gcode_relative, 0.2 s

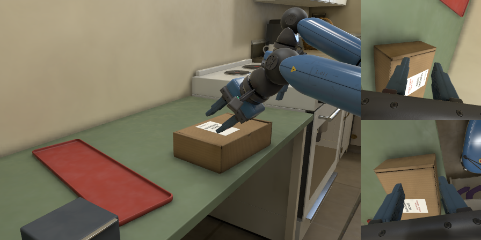R 465 -96 956, 19 16 -97, -97 -10 -21, 60. L 427 188 934, 74 8 -67, 66 7 75, 40. Base. Camera -91 750 1172, 73 -62 -30, -65 -76 -2

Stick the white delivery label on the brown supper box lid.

M2
